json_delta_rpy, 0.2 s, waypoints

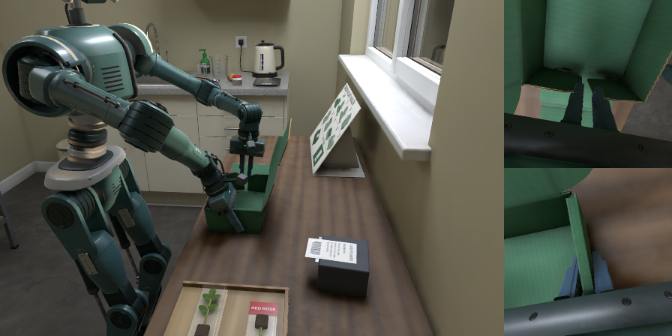R 465 -117 23, 45 -2 -89, 1 -100 3, 15. L 451 122 79, -9 0 -100, -100 1 9, 14. Base. Camera 619 -1022 618, -12 90 -41, 99 12 -2

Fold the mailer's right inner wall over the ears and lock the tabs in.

{"right": {"position": {"x": 0.8, "y": -2.0, "z": -5.1}, "rotation": {"roll": 0.5, "pitch": -1.0, "yaw": -0.5}, "grip": 0.00}, "left": {"position": {"x": -0.5, "y": 0.1, "z": -4.4}, "rotation": {"roll": 0.0, "pitch": 0.4, "yaw": 0.0}, "grip": 0.13}, "base": {"forward": 0.0, "left": -0.1, "turn_left": 0.0}}
